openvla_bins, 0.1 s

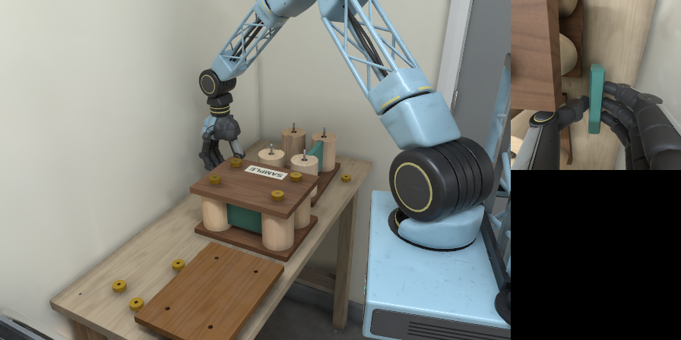R -98 -13 1440, 4 89 46, -89 -18 42, 16, tips 0 -21 175, 30 19 178, 0 19 178, -30 18 178. Base. Camera 754, -3 -88 -47

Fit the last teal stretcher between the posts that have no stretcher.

128 119 123 128 128 128 2 128 128 128 128 128 128 128 128 128 128 128 128 128 128 128
